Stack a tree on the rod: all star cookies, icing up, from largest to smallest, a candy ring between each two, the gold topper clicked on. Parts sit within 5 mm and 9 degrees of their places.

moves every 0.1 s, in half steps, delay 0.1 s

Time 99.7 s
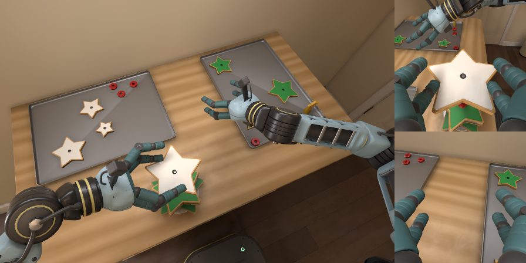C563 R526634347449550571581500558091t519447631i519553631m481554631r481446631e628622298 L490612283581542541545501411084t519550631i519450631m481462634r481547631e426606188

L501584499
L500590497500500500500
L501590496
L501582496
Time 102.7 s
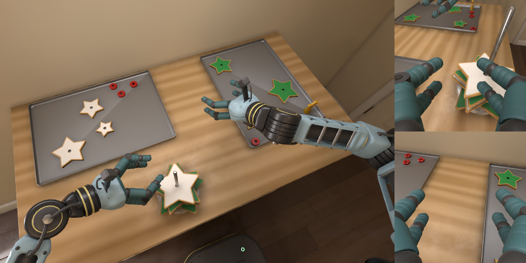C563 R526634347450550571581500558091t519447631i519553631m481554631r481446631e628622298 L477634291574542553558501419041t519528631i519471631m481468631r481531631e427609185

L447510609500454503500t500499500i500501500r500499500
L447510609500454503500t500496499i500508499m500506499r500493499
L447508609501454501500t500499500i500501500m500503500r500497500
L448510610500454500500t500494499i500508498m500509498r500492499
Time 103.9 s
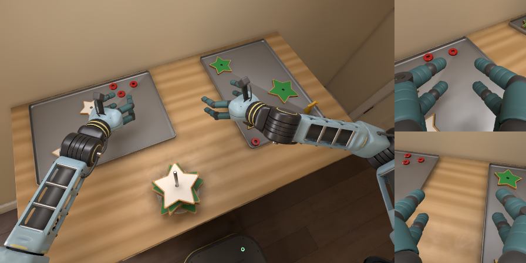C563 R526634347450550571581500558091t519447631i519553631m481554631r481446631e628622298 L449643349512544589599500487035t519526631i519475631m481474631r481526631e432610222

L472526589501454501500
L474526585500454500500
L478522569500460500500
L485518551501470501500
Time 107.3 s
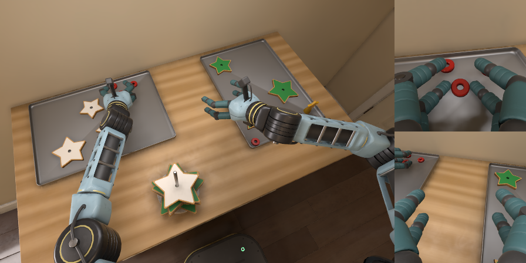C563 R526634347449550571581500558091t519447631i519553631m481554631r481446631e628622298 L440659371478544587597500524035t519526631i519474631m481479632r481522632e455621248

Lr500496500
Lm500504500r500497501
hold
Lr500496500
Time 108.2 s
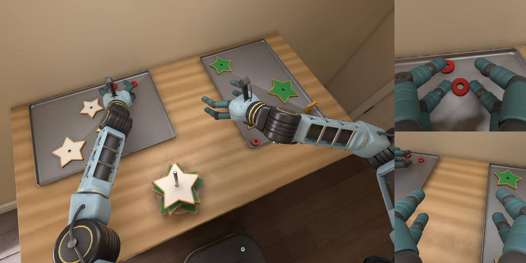C563 R526634347449550571581500558091t519447631i519553631m481554631r481446631e628622298 L440657371478544587597500524035t519526631i519474631m481480633r481521634e455621247

L516428468500514500500
L527432442500526500500
L537440418500536500500
L545448403500542500500e423464413
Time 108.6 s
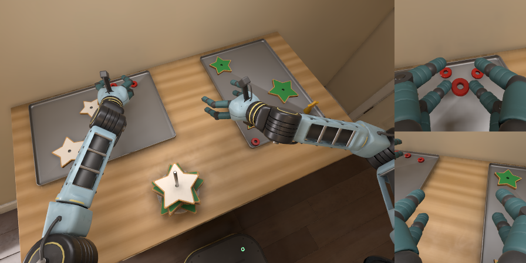C563 R526634347449550570581500558091t519447631i519553631m481554631r481446631e628622298 L444645365487544589599500515035t519526631i519474631m481480633r481521634e446616241

L549452399500544500500
L550452397500546500500
L552452399499548499500
L552452399499548499500
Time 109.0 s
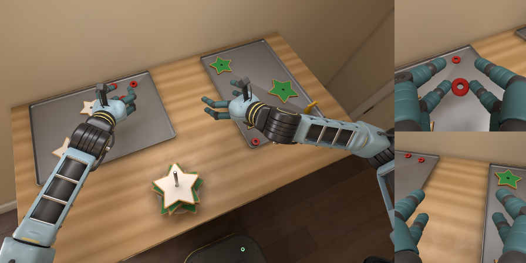C563 R526634347449550571581500558091t519447631i519553631m481554631r481446631e628622298 L452636348510544589599501489035t519526631i519474631m481480633r481521634e434610225

L550452400499546499500
L552450401501546499500
L552450401501548499500
L552450401501548499500
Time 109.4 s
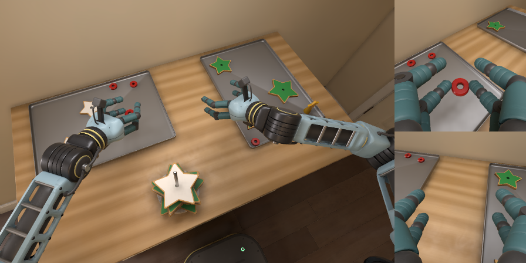C563 R526634347449550570581500558091t519447631i519553631m481554631r481446631e628622298 L461628330534544583593501462035t519526631i519474631m481480633r481521634e428607211

L553450400500548500500
L550450400499548499500
L550450400499548499500
L552450401499548499500
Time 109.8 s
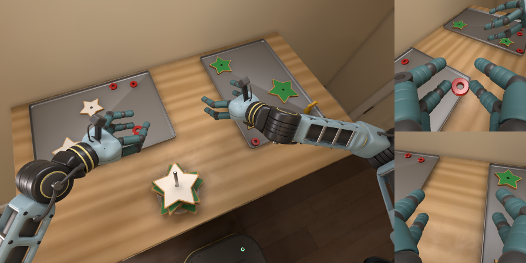C563 R526634347449550571581500558091t519447631i519553631m481554631r481446631e628622298 L470619312555544571579501438035t519526631i519474631m481480633r481521634e426607200

L552450401500546500500
L550450403500546500500
L549452407501544499500
L540460421500538497500
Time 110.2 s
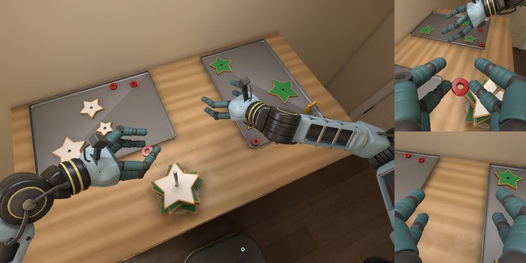C563 R526634347449550571581500558091t519447631i519553631m481554631r481446631e628622298 L480611295572544553559501419035t519526631i519474631m481480633r481521634e426606193

L532470441499530499500
L519482465499518499500
L510492485500510500500
hold
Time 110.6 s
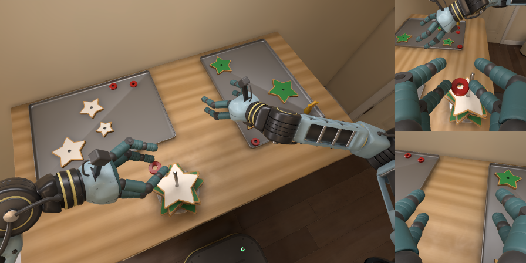C563 R526634347449550571581500558091t519447631i519553631m481554631r481446631e628622298 L485606285580544541546500411035t519526631i519474631m481480633r481521634e426605191

hold
L501498499
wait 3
L503500500
hold
hold
L501498499
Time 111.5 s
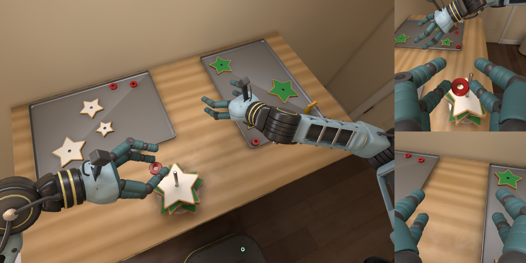C563 R526634347449550571581500558091t519447631i519553631m481554631r481446631e628622298 L485606285580544540545500411035t519526631i519474631m481480633r481521634e426605191

hold
L501498499
L514498497e500494503
L534500495497500500500e499494507
L548500492e499496510
L551502492497500500500e498500513
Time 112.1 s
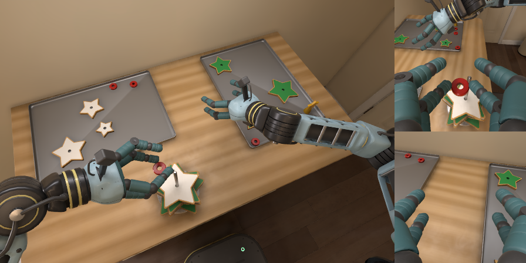C563 R526634347449550571581500558091t519447631i519553631m481554631r481446631e628622298 L488606285580544540545499411035t519526631i519474631m481480633r481521634e426604191

L540504495e498502513
L524508496e499502507
L511512497e499502504
L506514497
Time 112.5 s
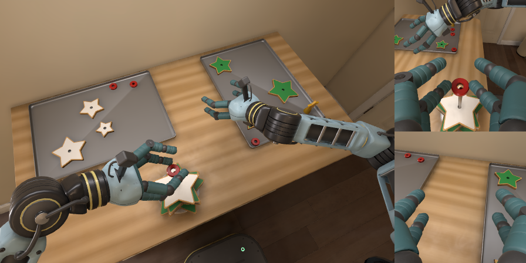C563 R526634347449550571581500558091t519447631i519553631m481554631r481446631e628622298 L494607284580545539545499411035t519526631i519474631m481480633r481521634e426604193

L503520497
L503530497
L501548499
L501570499
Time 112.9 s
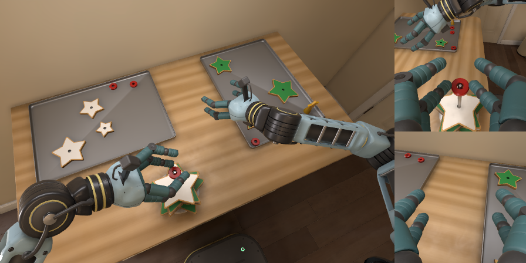C563 R526634347449550571581500558091t519447631i519553631m481554631r481446631e628622298 L495612284580544540545499411035t519526631i519474631m481480633r481521634e426605192

L500586497
L501592499
L501590499
L501582499499500501500
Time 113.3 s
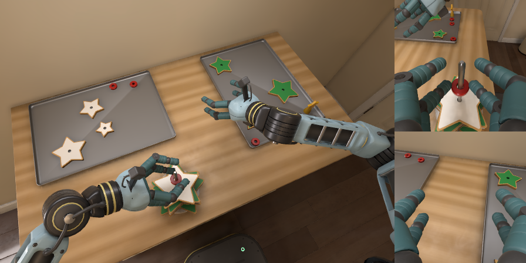C563 R526634347449550571581500558091t519447631i519553631m481554631r481446631e628622298 L494625284581544540545499411035t519526631i519474631m481480633r481521634e426608190

L501566496
L501546496
L503528497
L501512499
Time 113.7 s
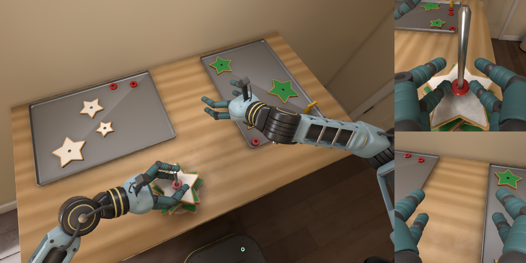C563 R526634347449550571581500558091t519447631i519553631m481554631r481446631e628622298 L494638284581545539545498410035t519526631i519474631m481480633r481521634e426610190

hold
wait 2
Lm500495500r500506500
hold
hold
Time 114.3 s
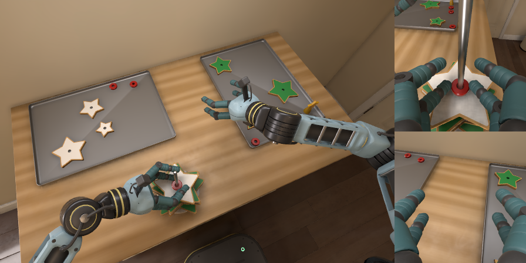C563 R526634347449550571581500558091t519447631i519553631m481554631r481446631e628622298 L494639284580545539545498411035t519526631i519474631m481479633r481521634e426611190

Lm500496499r500503499
Lm500497499r500503499
Lm500497499r500503499
Lm500497499r500503499
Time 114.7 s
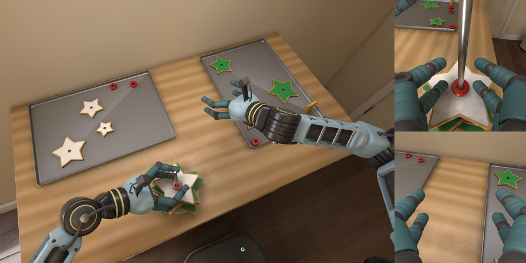C563 R526634347449550571581500558091t519447631i519553631m481554631r481446631e628622298 L494639284580545539545498411035t519526631i519474631m481474633r481527633e426611190

Lm500498499
Lr500500499
Lr500499499
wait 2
R514502503500508500500t500505500i500496500m500496500r500505500 L489486491
R527506510500518500500 L472474483
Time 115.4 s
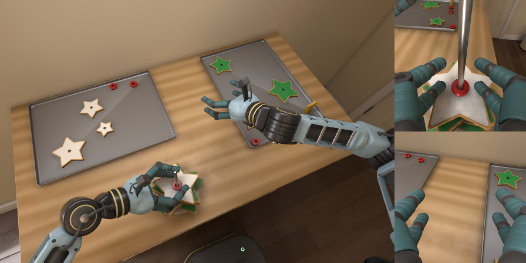C563 R526634347450550571582500558091t519447631i519553631m481554631r481446631e628622298 L494639284580545539545498411035t519526631i519474631m481472631r481528631e426611190

R545510517500528500500i500496500m500496500 L448466476500494500500
R558514522500536500500t500503500i500496500m500496500r500504500 L434468473500486500500
R565516526500542500500t500503500i500496500m500496500r500504500 L442476484500476500500
R566516527500544500500t500514500i500479500m500479500r500521500 L460488500500466500500
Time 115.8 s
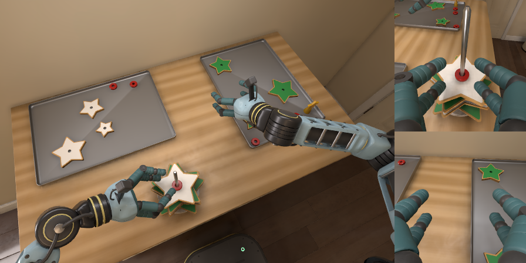C563 R534636350463550578590500543081t519452631i519549631m481550631r481451631e629623297 L485634280578545544549498413035t519526631i519474631m481472631r481528631e427607183

R568516529500546500500t500506500i500491500m500491500r500509500 L474496517500460503500
R569518527500546500500t500497500i500503500m500502500r500498500 L479500524500458503500
R569518527500544500500 L474498531500458503500
R569516527501544499500e496492504 L470498538500456500500
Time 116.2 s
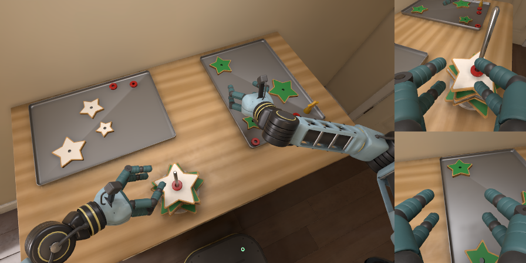C563 R546639356485550585599501517069t519457631i519541632m481542632r481459632e629624297 L479633284565546561569499427035t519526631i519474631m481471631r481528631e428604176

R568516529501544499500e494482508 L460498548500456500500
R568516529500546500500e493480510 L454500556499458501500
R568516529500546500500e491484508 L444500569500458503500
R568516529500544500500e489482508 L439498580499456504500
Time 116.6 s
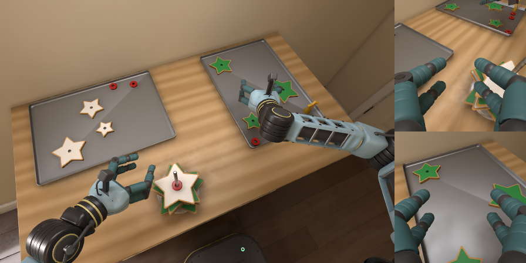C563 R559642361508550586599501490078t519453631i519547632m481547632r481454631e629622297 L471633293547547575585498447035t519526631i519474631m481471631r481528631e428605176

R566516527499544499500e486474511 L431498587499456504500
R566516527499544499500e486468511 L429500590497456503500e488516571
R568516529500544500500e484466513 L427500589497456503500
R568516529500544500500e482466513 L430500586497458503500
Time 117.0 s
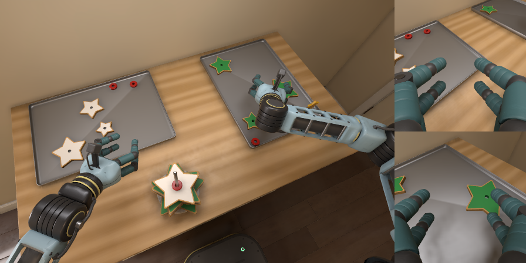C563 R569645366529550582594500467078t519453631i519547632m481547632r481454631e627618299 L460633307529548583595499468035t519526631i519474631m481471631r481528631e426608186

R566514527500544500500e480470511 L441500572499464504500
R565514526500542500500e477470511 L457500553500474503500
R554510520500534500500e479474510 L476498530500484503500
R541506513500526500500 L489498511
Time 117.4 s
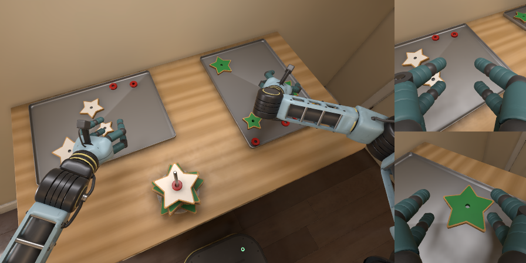C563 R581648371549550571582500443078t519453631i519547632m481547632r481454631e624613301 L449634320510550586599500489035t519526631i519474631m481471631r481528631e426610198

R524502507
R511500503500506500500
R503500500500502500500
hold
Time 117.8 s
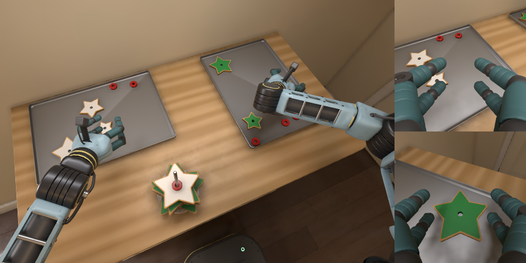C563 R587649373557550565575500434078t519453631i519547632m481547632r481454631e623611302 L447633322507550586600500492035t519526631i519474631m481471631r481528631e426611199

hold
R504514501e496496501
R507530504e491494503
R508540506e493494501
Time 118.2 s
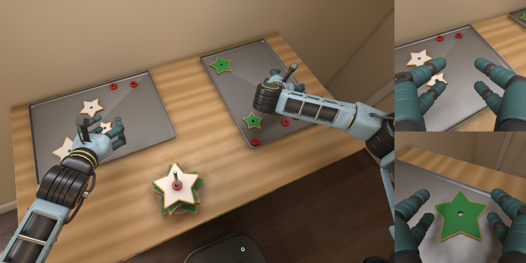C563 R587651374558550565575500433078t519453631i519547632m481547632r481454631e622611302 L447634322507550586600500492035t519526631i519474631m481471631r481528631e426611199

R508540506500498500500e491494503
R507534501e491500503
R506526500e497504500
R501514499e497504500
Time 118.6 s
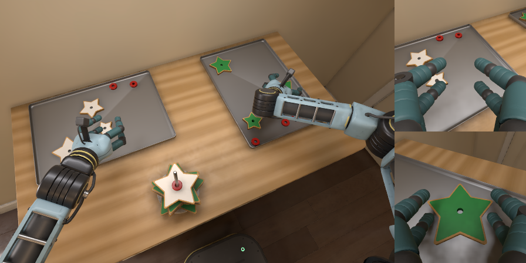C563 R588658375558550565575500434078t519453631i519547632m481547632r481454631e621610302 L447634322507550586600500492035t519526631i519474631m481471631r481528631e426611199

R501506499
hold
hold
Rm500492500r500508500
Rm500482500r500518500
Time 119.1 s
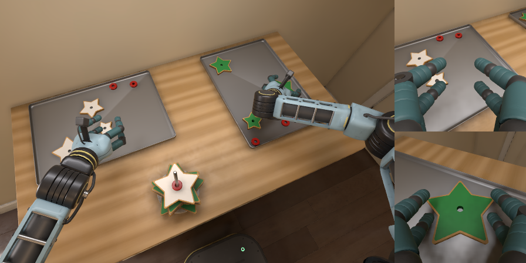C563 R588659375557550565575500434078t519453631i519547632m481547632r481454631e621610302 L447634322507550586600501492035t519526631i519474631m481471631r481528631e426611199

Rm500486501r500514501
Rm500488501r500512501
Rm500487501r500512501
Rr500513501
Rr500513500
hold
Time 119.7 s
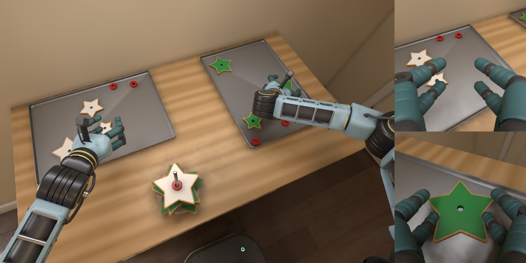C563 R588659375557550565575500434078t519453631i519547632m481539633r481461634e621610302 L447634322507550586600501492035t519526631i519474631m481471631r481528631e426611199

hold
R501478499e499482501
R500454497e501464501
R492430489500494500500e510458499
R480420477500488500500e516460496
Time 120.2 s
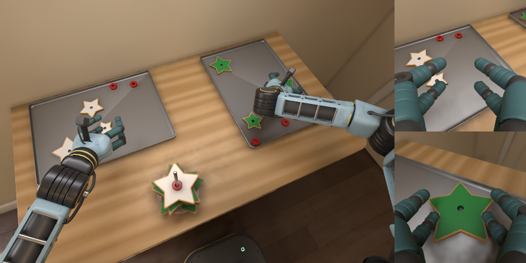C563 R588654375557550565575500434078t519453631i519547632m481539634r481461634e621607302 L447634322507550586600501492035t519526631i519474631m481471631r481528631e426611199

R458420460500476500500e521464493
R440424444500466500500e518466493
R428428433500460500500e520468492
R424428429500458500500e517468492
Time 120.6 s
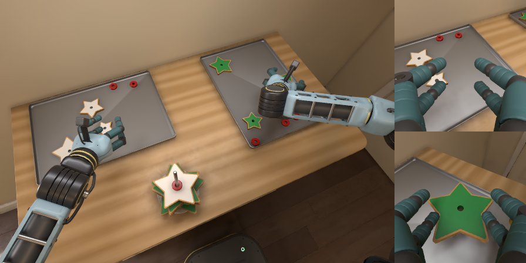C563 R580641367546550574585500447078t519453631i519547632m481539634r481461634e625600301 L447634322507550586600500492035t519526631i519474631m481471631r481528631e426611199

R423430427500458500500e510468493
R423428427500456500500
R421430429500456500500
R421428429500456500500
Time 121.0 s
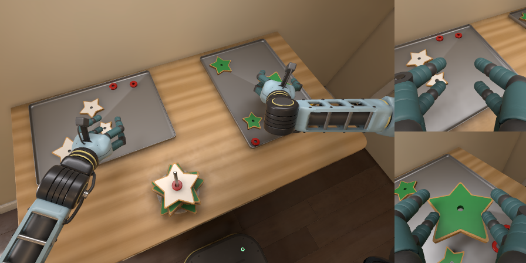C563 R565628355525550583596500471078t519453631i519547632m481539634r481461634e628595300 L447634322507550586600500492035t519526631i519474631m481471631r481528631e426611199

R421430429500456500500
R421428429500456500500
R421428429500456500500
R423428430500456500500
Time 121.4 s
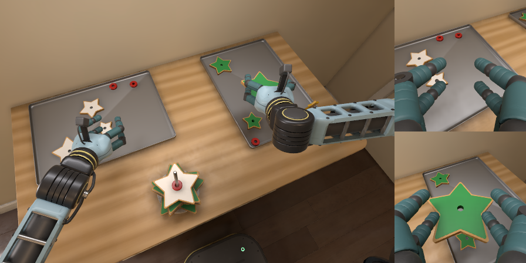C563 R551615343502550587600500498078t519453631i519547632m481539634r481461634e627589299 L447634322507550586600500492035t519526631i519474631m481471631r481528631e426611199

R423430430500454500500
R424432429500454500500
R431444433500454503500
R440456439500454503500
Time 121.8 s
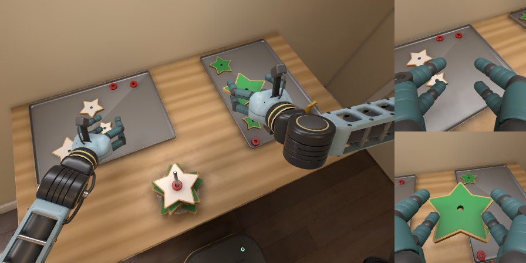C563 R537603330479550584597499525078t519453631i519547632m481539634r481461634e624584298 L447634322507550586600500492035t519526631i519474631m481471631r481528631e426611200

R452470446500454500500
R461478449500452500500
R466488452500452500500
R469494455499452501500
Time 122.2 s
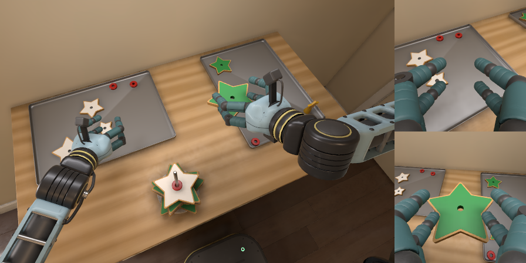C563 R527598320456550575586499551078t519453631i519547632m481539634r481461634e624583298 L447634322507550586600500492035t519526631i519474631m481471631r481528631e426611200

R473500459499454501500
R475502460499454501500
R478506460500454503500
R480508460500452503500
